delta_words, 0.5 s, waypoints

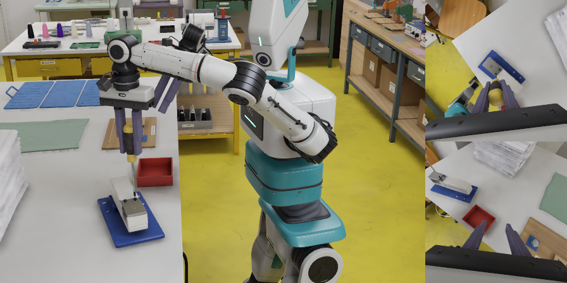R -184 590 1675, -46 84 -29, -53 0 85, 55. L -216 563 1278, -1 100 0, -94 0 33, 29. Base. Camera 791, -1 39 92, 100 1 0

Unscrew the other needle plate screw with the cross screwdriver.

R right 0 L right 1 away 2 cw 65 close 19 B500500500
